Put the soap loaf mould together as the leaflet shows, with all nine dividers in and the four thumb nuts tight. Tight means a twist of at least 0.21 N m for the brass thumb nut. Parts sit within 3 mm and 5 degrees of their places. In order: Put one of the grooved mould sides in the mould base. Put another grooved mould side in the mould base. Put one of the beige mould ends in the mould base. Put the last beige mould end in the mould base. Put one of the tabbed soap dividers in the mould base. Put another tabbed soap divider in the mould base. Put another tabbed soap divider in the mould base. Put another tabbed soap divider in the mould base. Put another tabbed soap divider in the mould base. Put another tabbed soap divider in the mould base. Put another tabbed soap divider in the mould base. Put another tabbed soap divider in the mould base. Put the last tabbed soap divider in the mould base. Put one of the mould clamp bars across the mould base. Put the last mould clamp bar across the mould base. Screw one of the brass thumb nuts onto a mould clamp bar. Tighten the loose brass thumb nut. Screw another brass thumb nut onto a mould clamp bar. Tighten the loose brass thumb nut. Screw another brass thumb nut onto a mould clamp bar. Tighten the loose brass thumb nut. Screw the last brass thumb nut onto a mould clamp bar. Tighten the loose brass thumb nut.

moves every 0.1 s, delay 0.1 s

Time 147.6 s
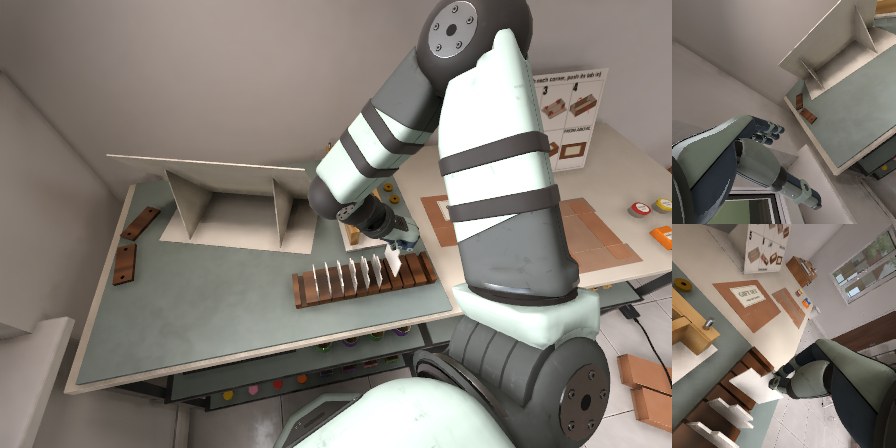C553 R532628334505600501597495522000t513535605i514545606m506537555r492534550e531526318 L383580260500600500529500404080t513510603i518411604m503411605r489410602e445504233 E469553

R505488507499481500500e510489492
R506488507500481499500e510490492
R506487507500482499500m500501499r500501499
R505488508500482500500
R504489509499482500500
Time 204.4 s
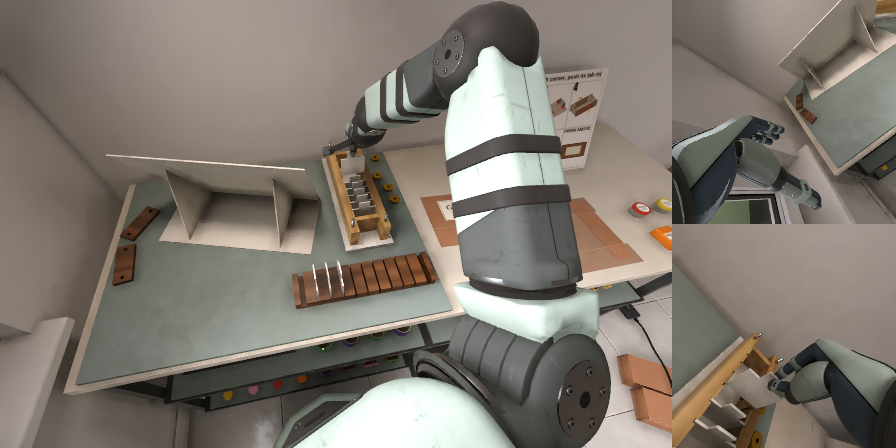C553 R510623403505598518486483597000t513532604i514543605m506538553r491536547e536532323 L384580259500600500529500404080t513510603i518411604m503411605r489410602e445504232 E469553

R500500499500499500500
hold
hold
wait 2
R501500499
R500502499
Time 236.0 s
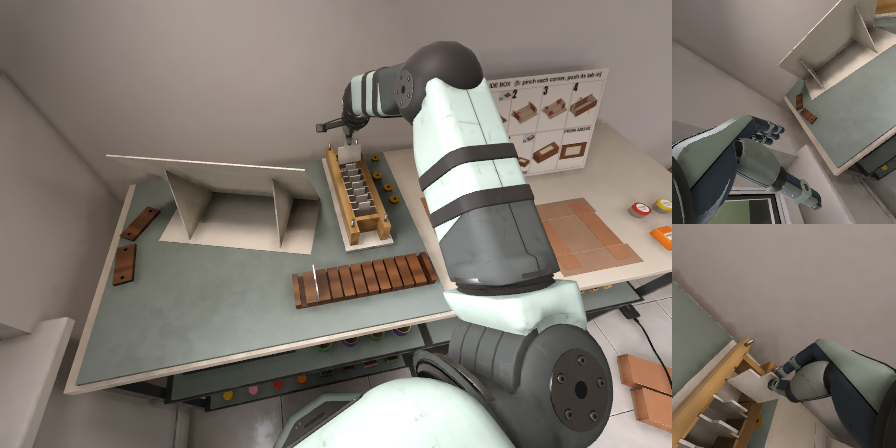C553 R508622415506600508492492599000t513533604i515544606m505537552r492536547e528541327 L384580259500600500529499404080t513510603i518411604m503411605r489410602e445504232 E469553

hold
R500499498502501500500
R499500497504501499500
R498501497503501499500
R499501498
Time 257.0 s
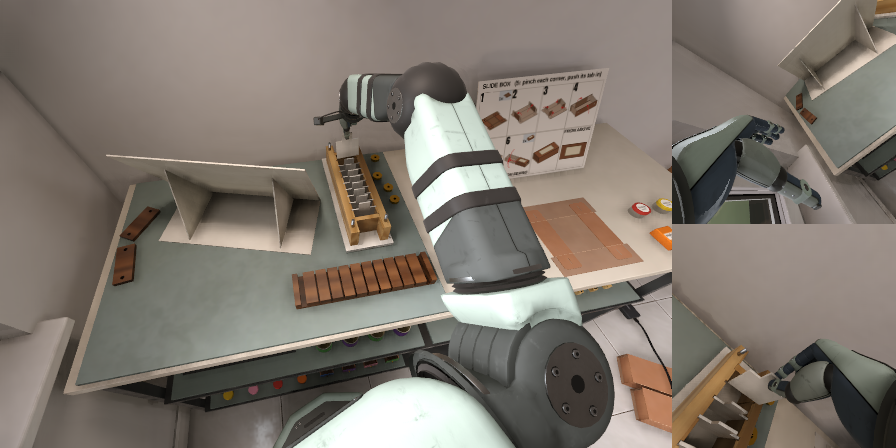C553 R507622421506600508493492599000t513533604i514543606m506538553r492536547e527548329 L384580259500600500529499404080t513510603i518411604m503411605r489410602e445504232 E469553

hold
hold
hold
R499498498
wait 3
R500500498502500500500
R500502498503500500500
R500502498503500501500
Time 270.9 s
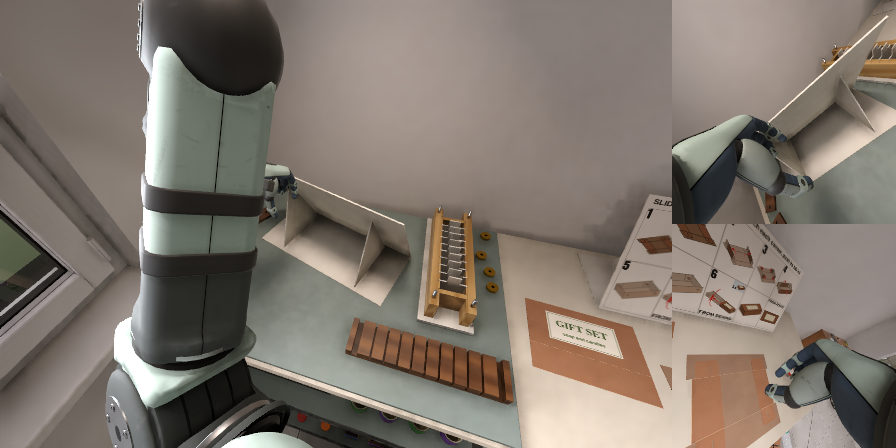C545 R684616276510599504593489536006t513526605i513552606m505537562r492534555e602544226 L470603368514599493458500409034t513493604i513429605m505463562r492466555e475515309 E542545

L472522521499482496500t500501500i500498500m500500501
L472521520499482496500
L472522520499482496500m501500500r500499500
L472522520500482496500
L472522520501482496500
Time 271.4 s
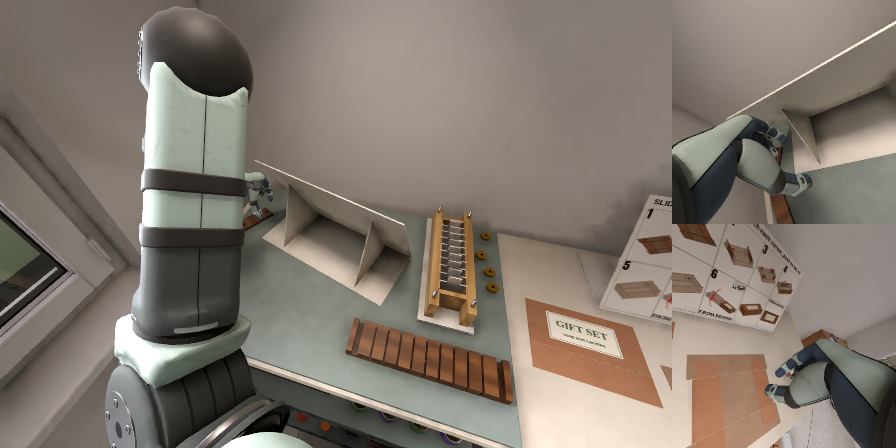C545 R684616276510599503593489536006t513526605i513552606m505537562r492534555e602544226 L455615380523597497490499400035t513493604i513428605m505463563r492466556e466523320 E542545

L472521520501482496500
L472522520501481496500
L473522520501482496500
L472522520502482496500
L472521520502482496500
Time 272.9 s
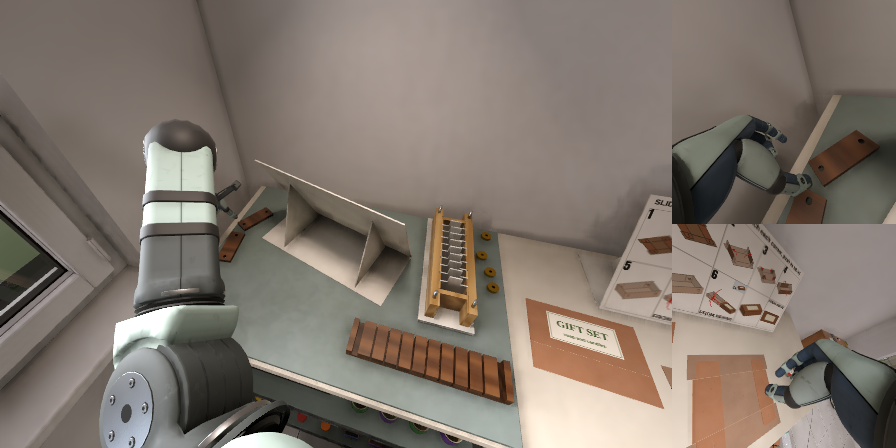C545 R684616276511599503593489536006t513526605i513552606m505537562r492534555e602544226 L421647412532590530569500427035t513493604i513428605m505463562r492466556e447555337 E542545

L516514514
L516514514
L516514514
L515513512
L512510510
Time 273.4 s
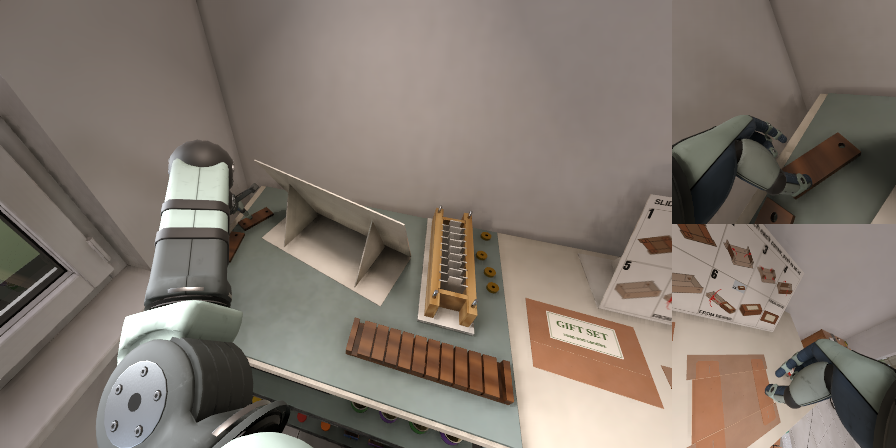C545 R684616276511599503593489536006t513526605i513552606m505537562r492534555e602544226 L429655420531590529569500427035t513493604i513428605m505463562r492466556e450565339 E542545

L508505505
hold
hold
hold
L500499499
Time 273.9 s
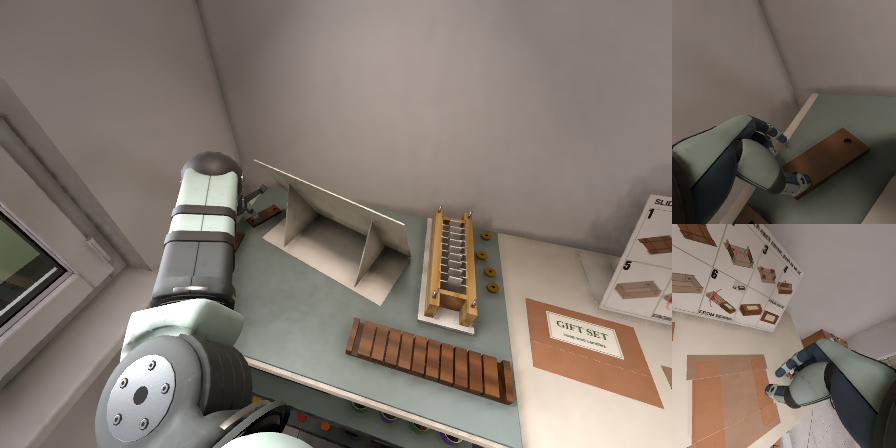C545 R684616276510599503593489536006t513526605i513552606m505537562r492534555e602544226 L431658422531590529569500427035t513493604i513428605m505463562r492466556e451567340 E542545

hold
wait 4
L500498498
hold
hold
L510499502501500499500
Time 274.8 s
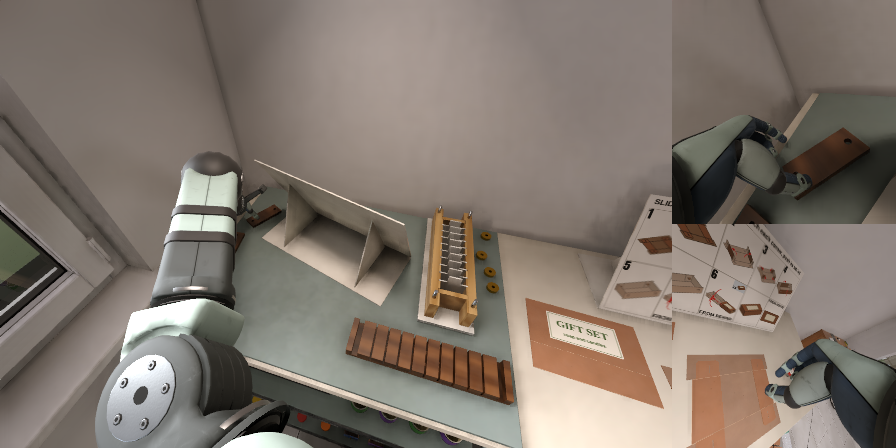C545 R684616276510599503593489536006t513526605i513552606m505537562r492534555e602544226 L431658422531590529569500427035t513493604i513428605m505463562r492466556e451567340 E542545

L519499506
L521500508
L517500506
L510500503501500499500
hold
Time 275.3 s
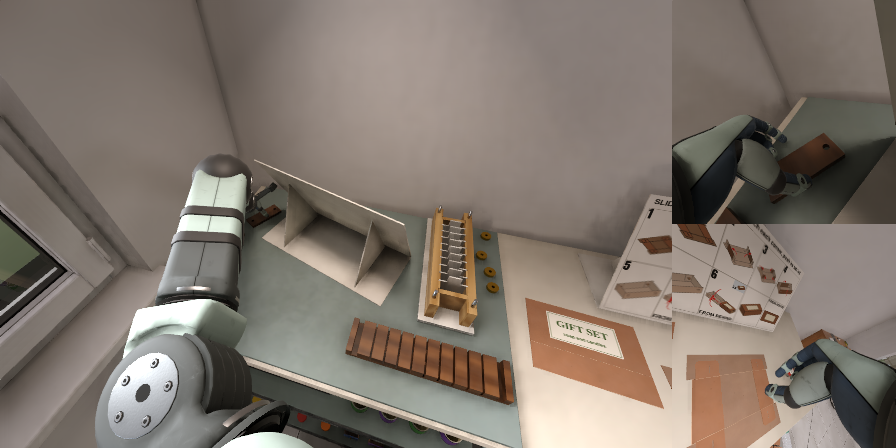C545 R684616276510599503593489536006t513526605i513552606m505537562r492534555e601544226 L440658425533589530568500427035t513493604i513428605m505463562r492466556e455569341 E542545

hold
hold
L500498498
hold
hold
hold
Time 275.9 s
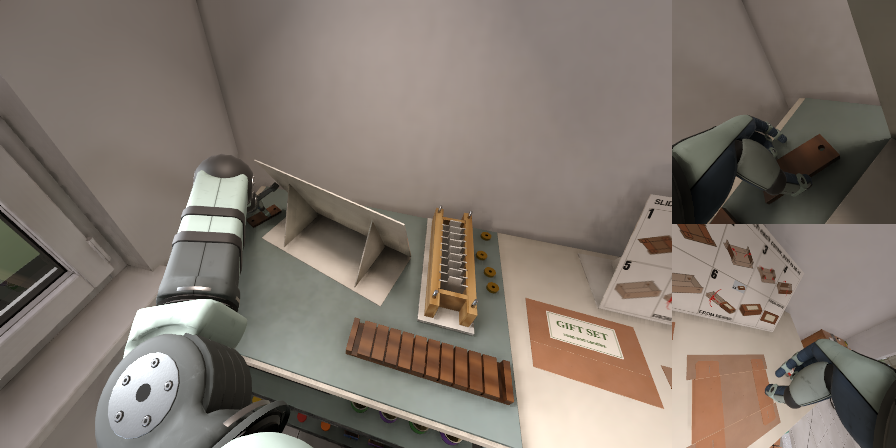C545 R684616276510599503593489536006t513526605i513552606m505537562r492534555e602544226 L440658425533589531568500427035t513493604i513428605m505463562r492466556e455569341 E542545

L500504499499500501500
L500510499
L500512498
L500511498
L500507499
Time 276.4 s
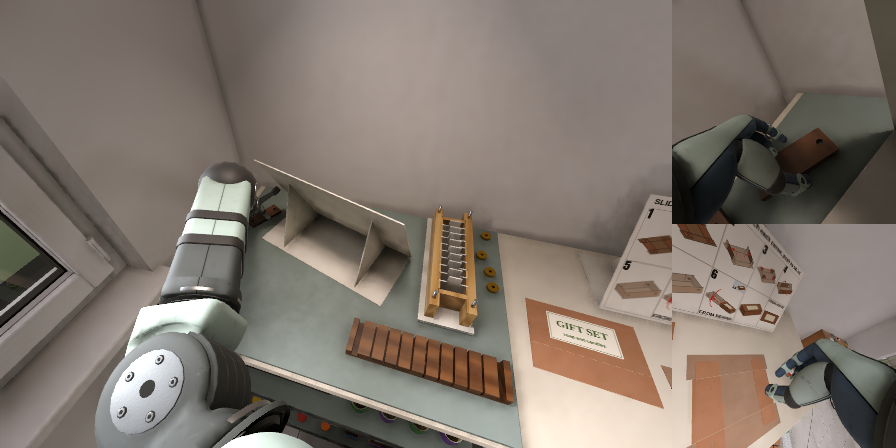C545 R684616276510599503593489536006t513526605i513552606m505537562r492534555e602544226 L440663425532590530568500427035t513493604i513428605m505463562r492466556e455573341 E542545

L500504498
hold
hold
L500499499t499501500
hold
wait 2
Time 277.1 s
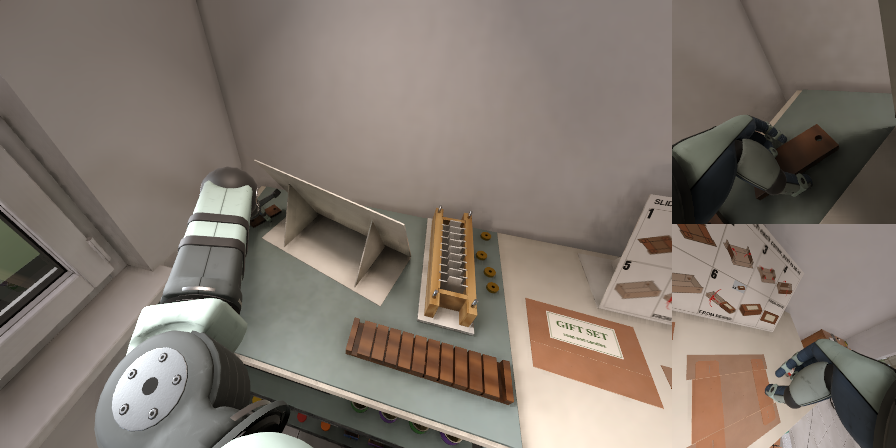C545 R684616276510599503593489536006t513526605i513552606m505537562r492534555e602544226 L440665425532590530569499427035t513493604i513428605m505463562r492466556e455575341 E542545

Lt500497500i500504500
Lt500495500i500506500
hold
Li500505500
Lt499496500i499505500
Lt499496500
Lt499495500i500505500
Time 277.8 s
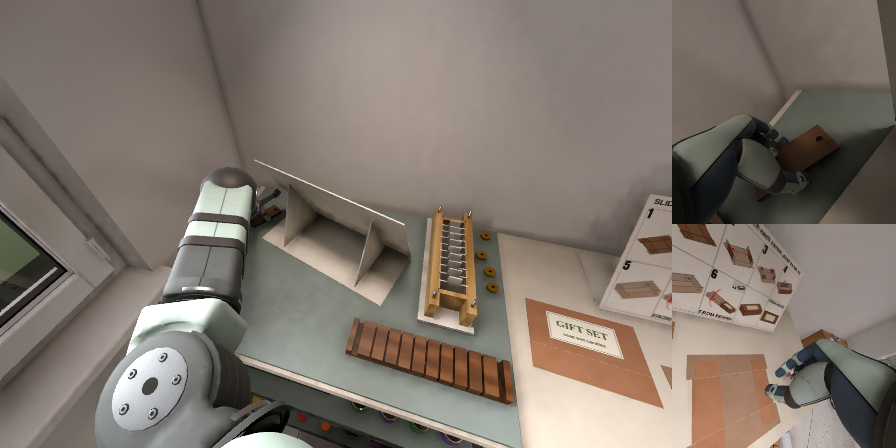C545 R684616276510599503593489536006t513526605i513552606m505537562r492534555e602544226 L440665425532590530569499427027t513490605i512436605m505463562r492466556e455575341 E542545

Lt500498500i501502500
Lt500493499i501507499m500500498r500500498
Lt500490499i501510498m500500497
Lr500500497
Lt500488499i501510499m500500497
Lt500492499i501506499m500500497r500500498
Lt500495500i501504500r500500498
Li500504500m500500498r500500498
Lt500494500r500499498
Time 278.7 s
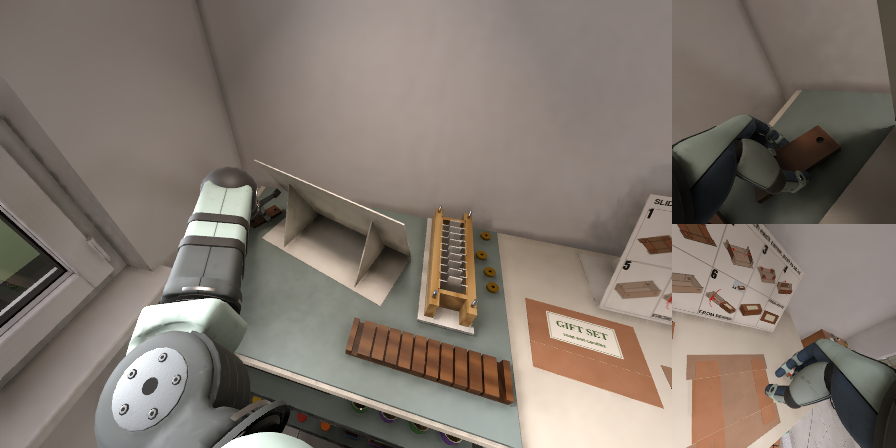C545 R684616276510599503593489536006t513526605i513552606m505537562r492534555e602544226 L440665425532590530569499427027t513490605i513437606m506463556r492465550e455575341 E542545

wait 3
Lm500500501
Lr500500501
Lt500493499i500506499
Lt500492499i501507499m500500499r500500499
Lt500491499i501508499
Lt500495499i500505499
Lt500493500i500506499
Lt500495500i500505499r500500501
hold
Lt501493499
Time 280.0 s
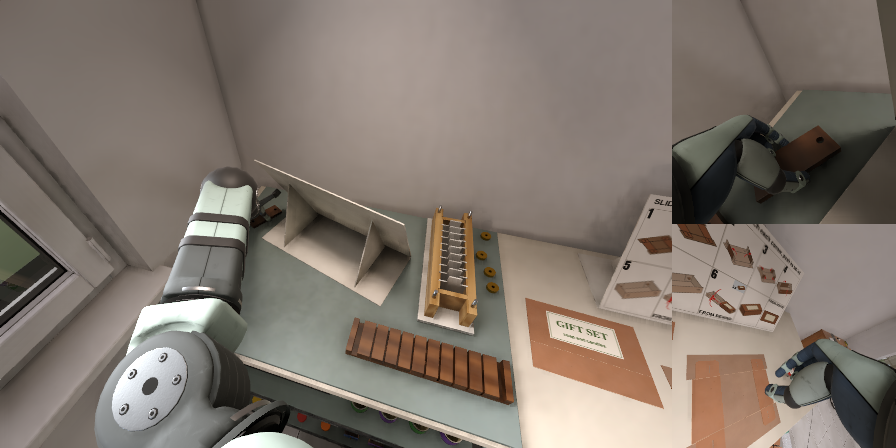C545 R684616276510599503593489536006t513526605i513552606m505537562r492534555e602544226 L440665425532590530568500427027t513489605i512437605m506463556r492465550e455575341 E542545

Lt500492499i501507499
Lt500493499i501506499
Lt500495500i501505500
Lm500500501
hold
Lt500493500i500506499
Lt500494499i500505499
hold
Lt500493499i500506499m500500499
Lt500495500i500505499
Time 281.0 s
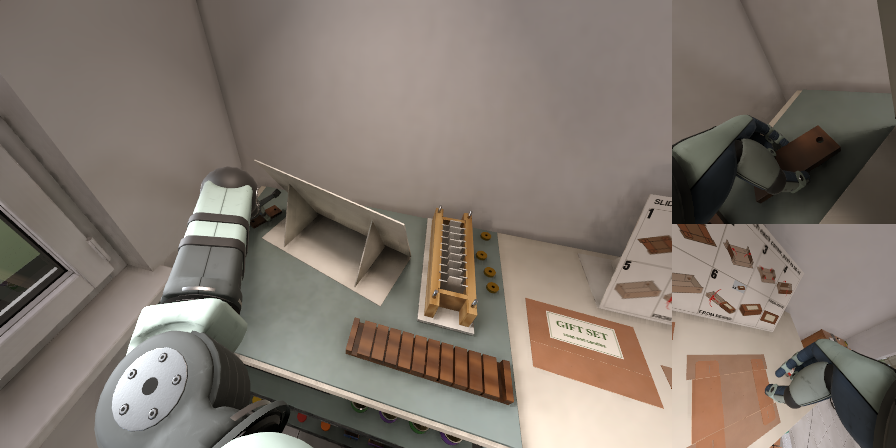C545 R684616276510599503593489536006t513526605i513552606m505537562r492534555e602544226 L440665425532590530569500427026t513489604i512437605m506463556r492465550e455575341 E542545

hold
Lm500500501
hold
hold
L499489498
L497479496
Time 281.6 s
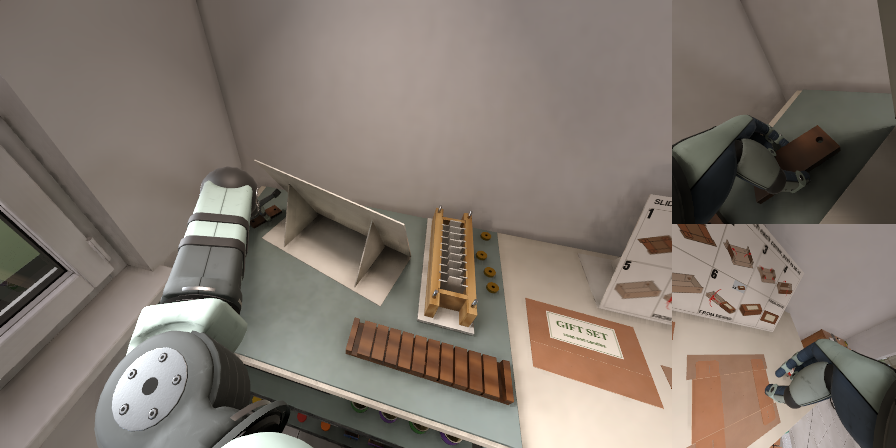C545 R684616276510599503593489536006t513526605i513552606m505537562r492534555e602544226 L440664425532590530568499427027t513489605i512437605m506463557r492465550e455573341 E542545

L491473490
L484474482
L479475478e493471494
L478476477
L481479480
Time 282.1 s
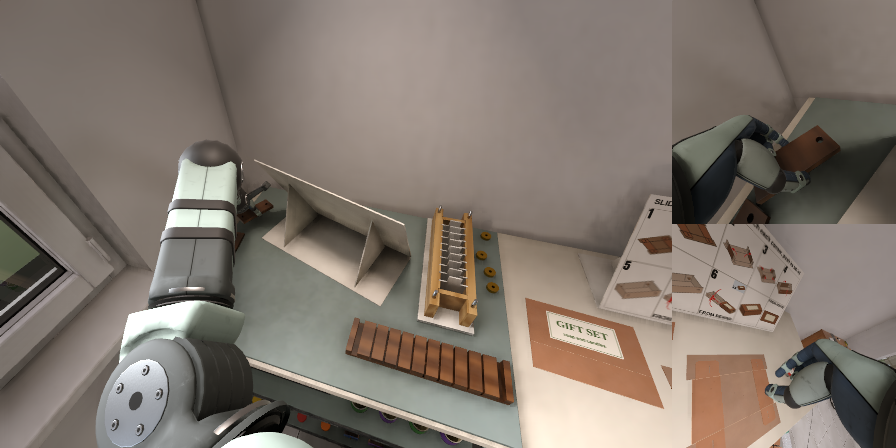C545 R684616276510599503593489536006t513526605i513552606m505537562r492534555e602544226 L432652418532590530569500427027t513490605i512437605m506463557r492465550e451558338 E542545

L485483484
L491490490
hold
hold
hold
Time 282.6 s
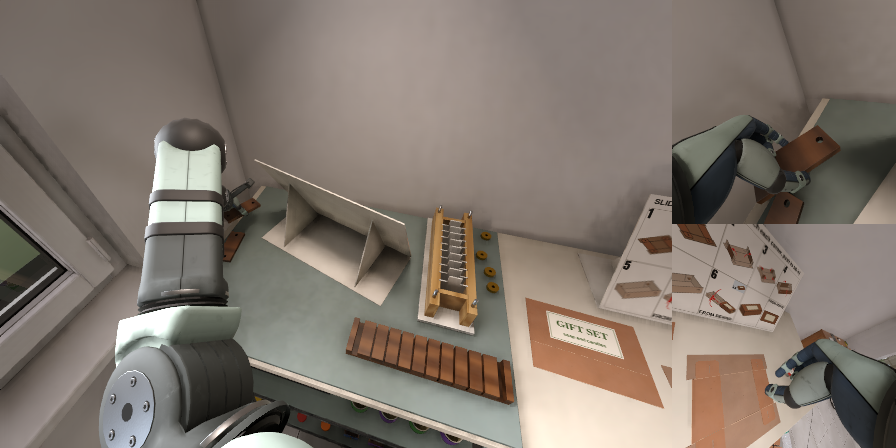C545 R684616276510599503593489535006t513526605i513552606m505537562r492534555e602544226 L427646413532590530568500427027t513490605i512437605m506463557r492465550e449553336 E542545

hold
L505490492500501500500
L512483484500502500500
L523487472500504500500
L531496462500505500500
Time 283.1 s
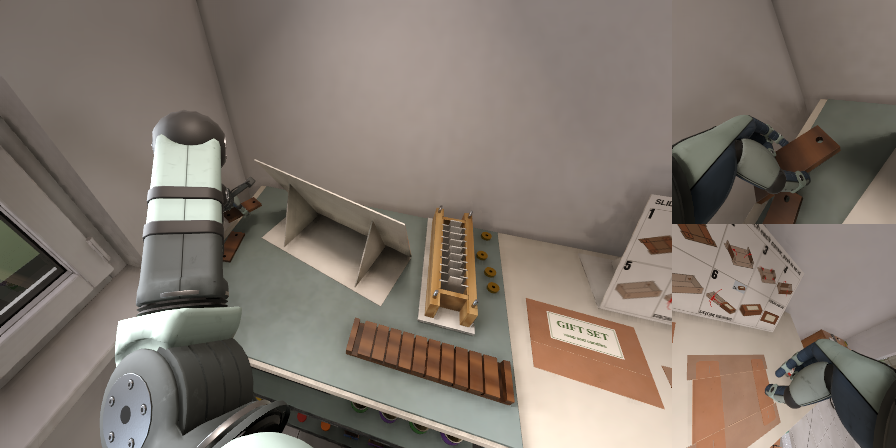C545 R684616276511599503593489536006t513526605i513552606m505537562r492534555e602544226 L432642407533590529566500425027t513490605i512437605m506463557r492465550e453545334 E542545

L535502457500506500500
L535504457500506500500i501505500
L535504458500506500500
L536503458500506500500
L537502459499506500500
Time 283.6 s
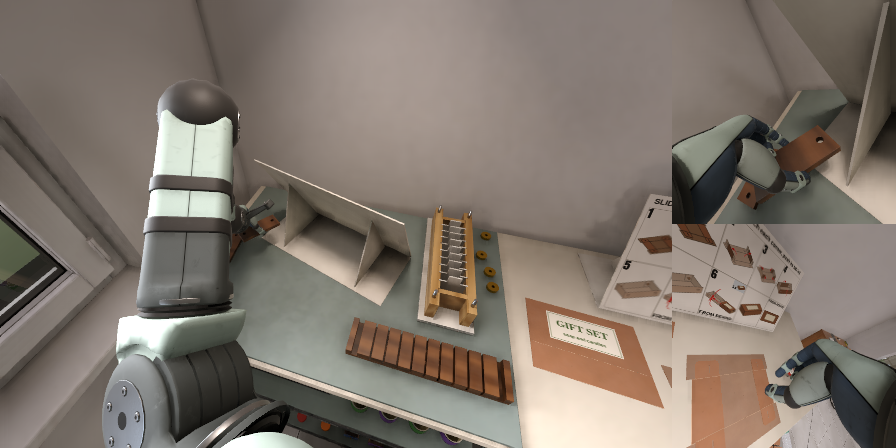C545 R684616276510599503593489536006t513526605i513552606m505537562r492534555e602544226 L449644387535590526559500419027t513490605i512437605m506463557r492465550e461537330 E542545

L538502460499506500500
L540501461500507499500
L541500463500507500500
L543499465500506500500
L543498467500506500500
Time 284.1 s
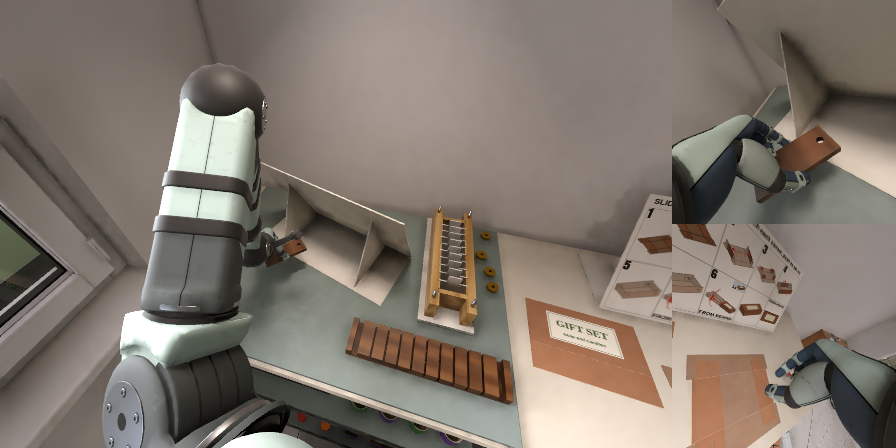C545 R684616276511599503593489536006t513526605i513552606m505537562r492534555e602544226 L470644367538590521549500413027t513490605i512437606m506463557r492465550e474533327 E542545

L545496469500508500500
L546495473500510500500
L549494475499512500500
L549493477499513500500
L550492480500513500500
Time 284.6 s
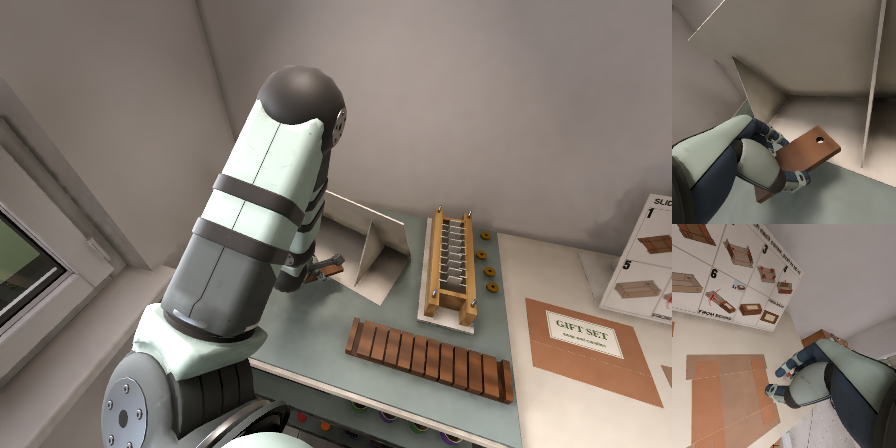C545 R684616276510599503593489535006t513526605i513552606m505537562r492534555e601544226 L495643352540590514533499406027t513490605i512437606m506463557r492465550e496531317 E542545

L551491482500514500500
L552489485500514500500
L552488488500514499500
L552488490500513499500e513492475
L552487491500513500500e508493479
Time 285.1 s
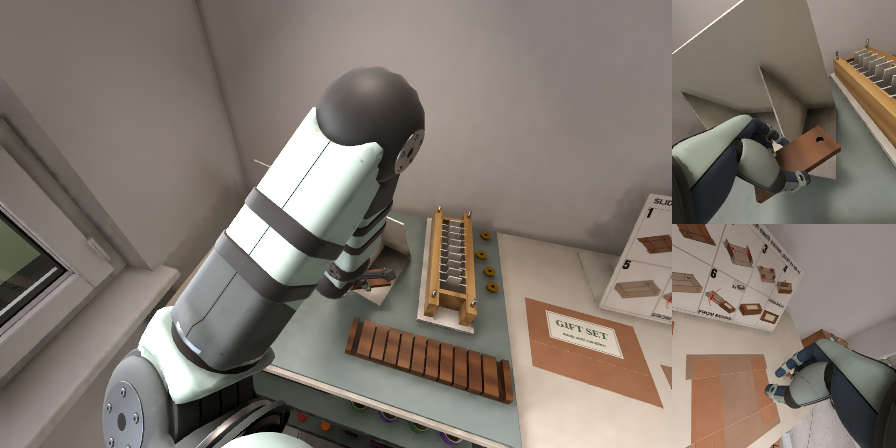C545 R684616276510599504593489535006t513526605i513552606m505537562r492534555e601544227 L522638344543590503509500400027t513490605i512437606m506463557r492465550e507526301 E542545

L552487491500514500500e498493492
L552487492500514500500e495494499
L552487492499513500500t500493499i501506499
L550488492500513500500t500494499i501505499
L544490492500512500500
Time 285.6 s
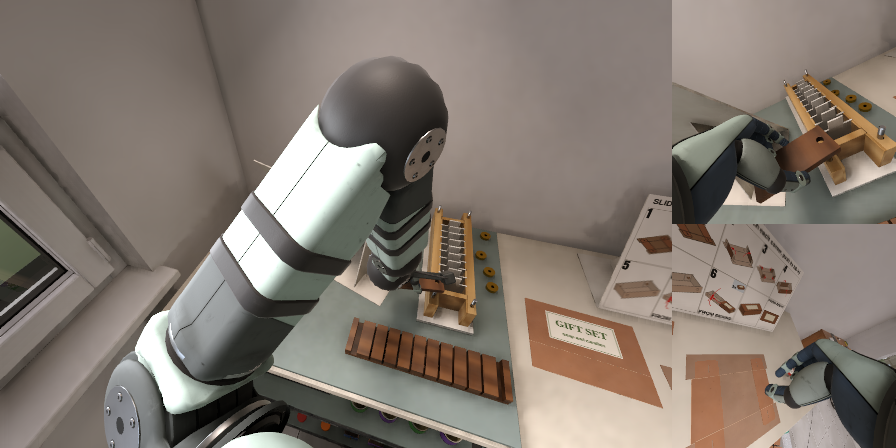C545 R684616276510599503593489536006t513526605i513552606m505537562r492534555e601544226 L550632338541591493485499401026t513489604i513437605m506463557r492465550e508524296 E542545

L536494494500510500500e503505504
L526502495500506500500t500495500e502510513
L516510498500503499500
L507513499
L502511500
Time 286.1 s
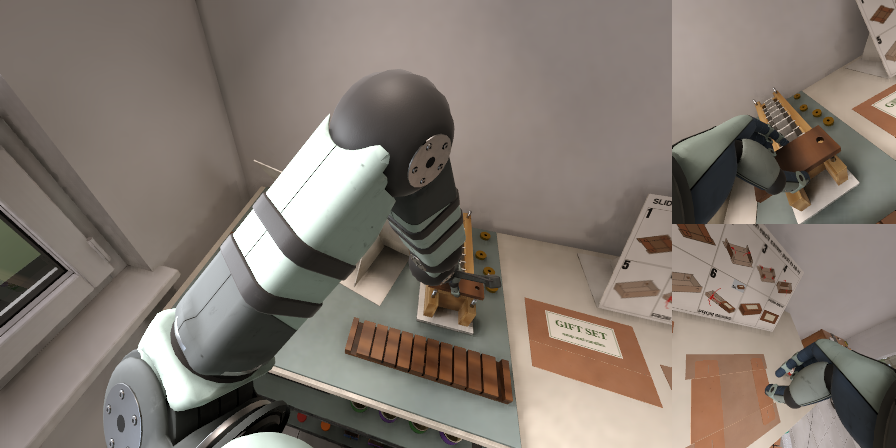C545 R684616276510599504593489535006t513526605i513552606m505537562r492534555e601544226 L566633336540591488472499404027t513489604i513437605m506463557r492465550e510528300 E542545

L499506499
hold
hold
hold
hold
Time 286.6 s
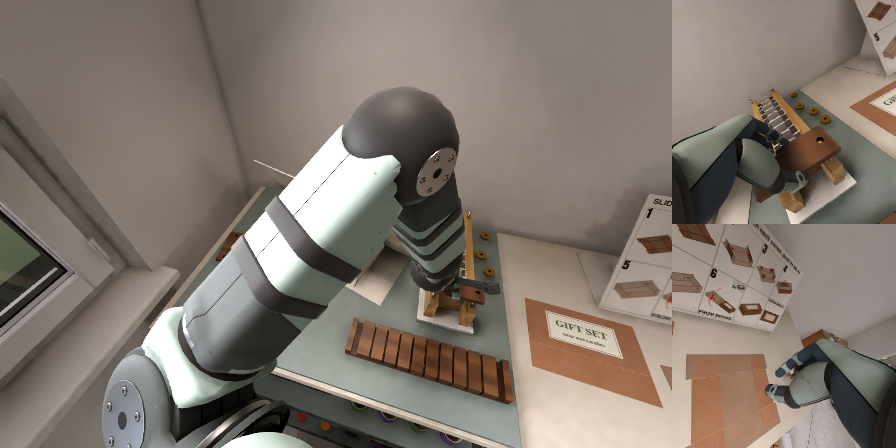C545 R684616276510599504593489535006t513526605i513552606m505537562r492534555e601544226 L566635336540591488472499404027t513489604i513437605m506463557r492465550e511530300 E542545

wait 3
L498499500
L497500501t502495500
hold
hold
L498499500
hold
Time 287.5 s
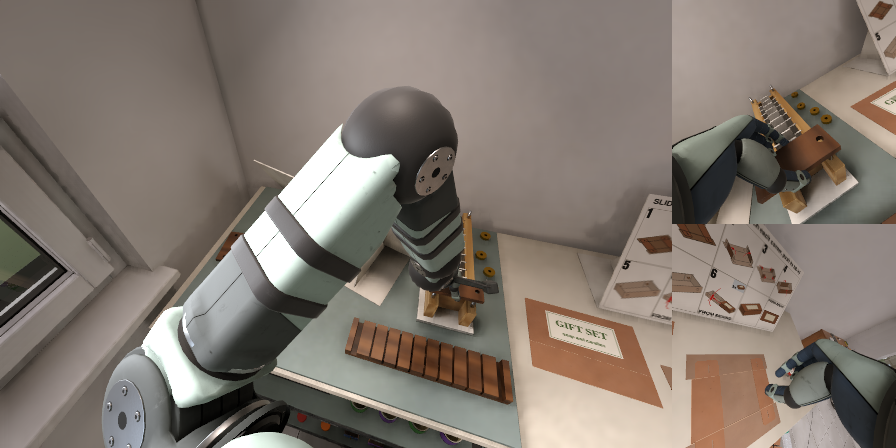C545 R684616276510599504593489536006t513526605i513552606m505537562r492534555e601544226 L566635336540591488472499404027t514490605i513437605m506463557r492465550e511530301 E542545

hold
L500503498t499494500
L502506496501501500500
L502507496
L500505498
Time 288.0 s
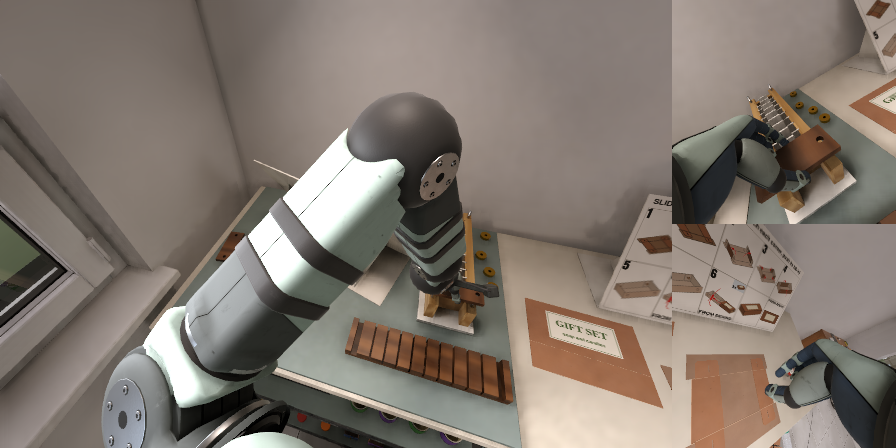C545 R684616276510599504593489535006t513526605i513552606m505537562r492534555e601544226 L566637335540591488471500404027t513489605i513437605m506463557r492465550e512531300 E542545

L499502499
hold
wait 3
L499500500
L499501499499499500500
L499502499
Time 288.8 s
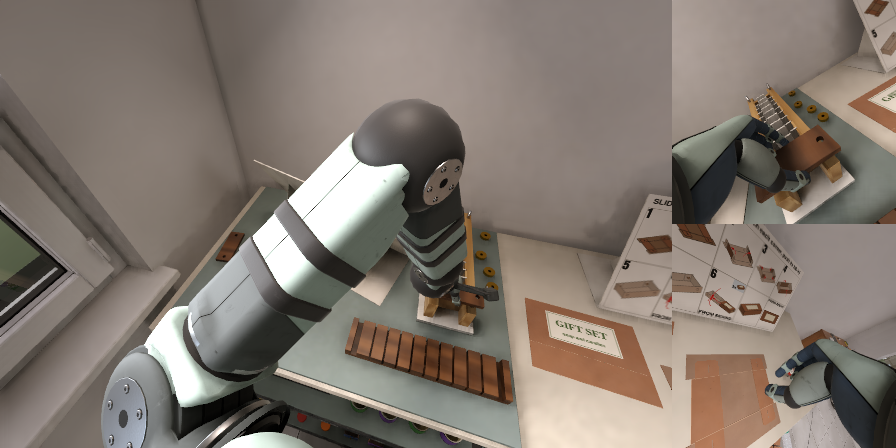C545 R684616276510599504593489536006t513526605i513552606m505537562r492534555e601544226 L567638335540591488472500404027t513489605i513437605m506463557r492465550e513532301 E542545

L499502499
L498503500
L498503500
L498503500
L499504500
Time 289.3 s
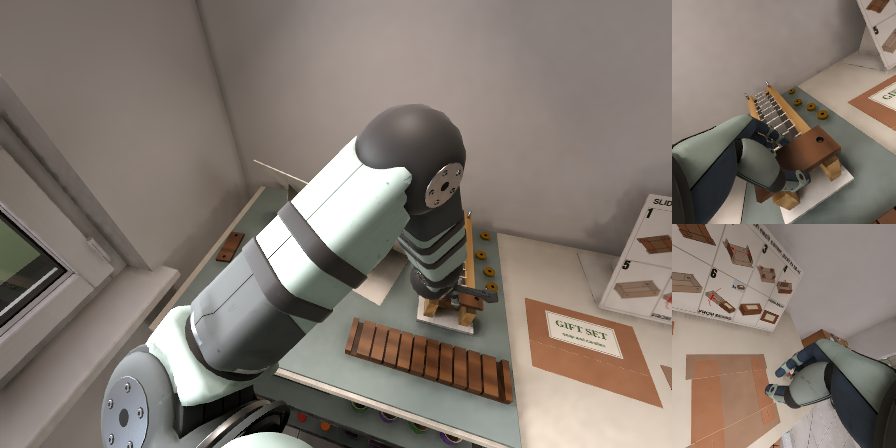C545 R684616276510599504593489536006t513526605i513552606m505537562r492534555e601544226 L567640335540591488472499404027t513489605i513437605m506463557r492465550e513533301 E542545

L499505500
L499506500e501507506
L498505500e499507509
L498505500e498507511
L498505500e499507509
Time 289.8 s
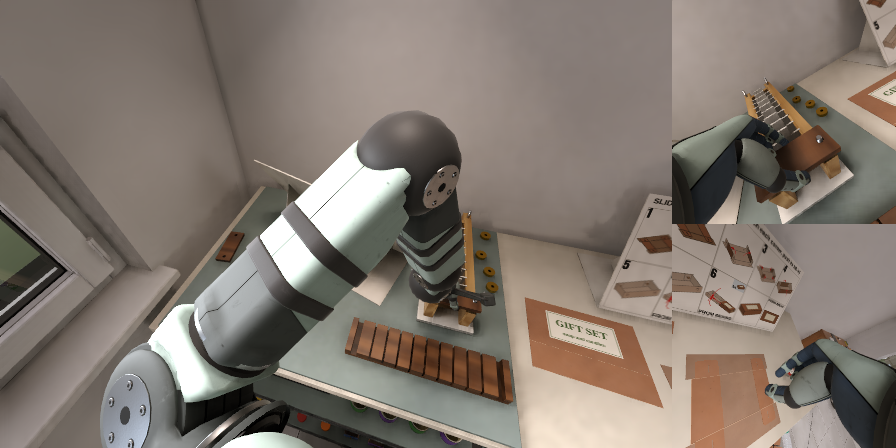C545 R684616276510599504593489535006t513526605i513552606m505537562r492534555e601544226 L567643335540591488472499404027t513489605i513437605m506463557r492465550e513536304 E542545

L499506499e501507506
L499505499
L499503500
L498503500t501495499i500505499
L498502500
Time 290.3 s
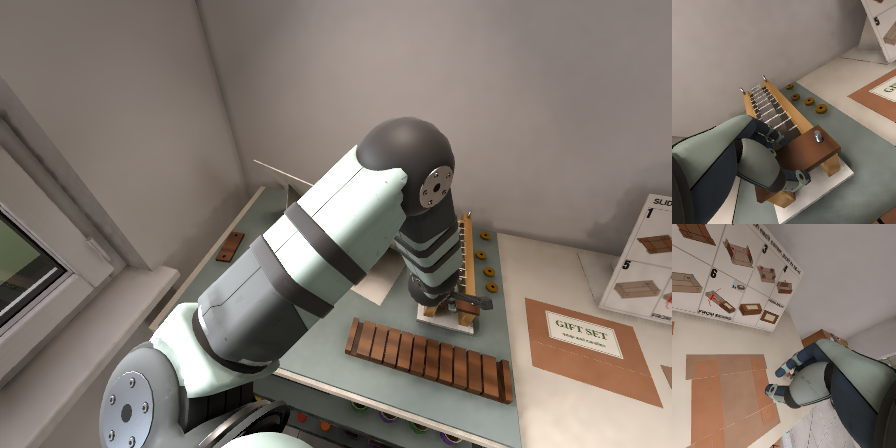C545 R684616276510599504593489536006t513526605i513552606m505537562r492534555e601544226 L567646335540591488472499404026t513489605i513436605m506463557r492465550e514538306 E542545

hold
L498501500
Lt500493500i500506500m500500499
Lt500492499i500507499r500500499
L499499500t500490499i501509499m500500498
Lt500491499m500500498r500499498
Lm500500498
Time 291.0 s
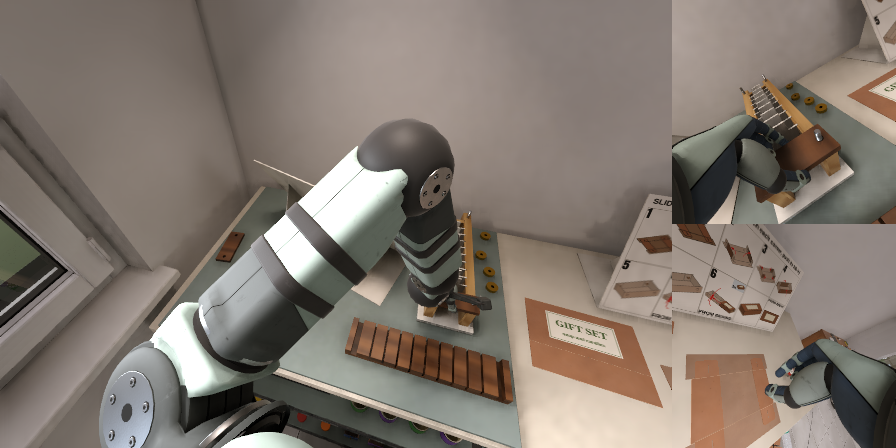C545 R684616276510599504593489535006t513526605i513552606m505537562r492534555e601544227 L567646335540591488472499404026t514489604i513437605m506463556r492465549e514538306 E542545

Lm500499498r500499498
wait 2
Lt500495500i500505500
Lt500499500i500501500
Lt500501500i500499500r500500501
hold
Lt500501500i500499500
Lt500501500i500499500
Lt500504500i500496500
Lt499505500i500493500m500501504r500501503
Lt499503500m500500505r500501504
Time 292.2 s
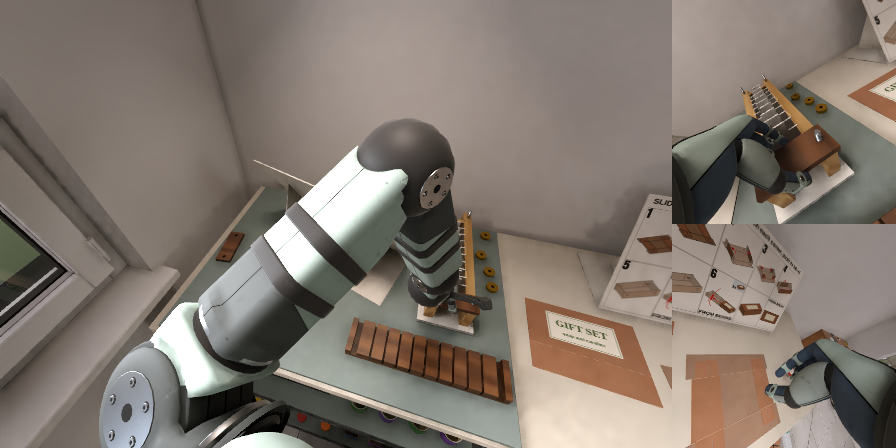C545 R684616276510599504593489536006t513526605i513552606m505537562r492534555e601544226 L567646335540591488472499404032t514492604i512433605m506462553r492464548e514538306 E542545

Lt499500500m500500505r500501504
Lm500500505r500501504
Lm500501504r500501503
Lr500501503
hold
